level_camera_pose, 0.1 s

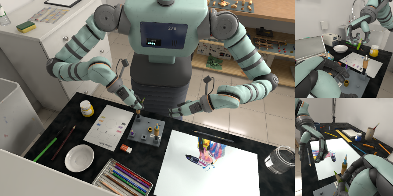R -22 544 444, 52 80 28, 40 6 -92, 0, tips 15 30 90, 15 47 92, 5 37 57. L 112 573 444, -45 71 54, 77 0 64, 34, tips 13 -16 104, 20 -62 106, 6 -63 105. Base. Camera 1457, 0 75 66, 100 0 0
R494636361552580528540506408000t500500500i500500500m500500500 L528643361455571554577500564034t500500500i500500500m500500500 B500500500

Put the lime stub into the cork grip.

R494636363563570534542506409000t500502499i500498499
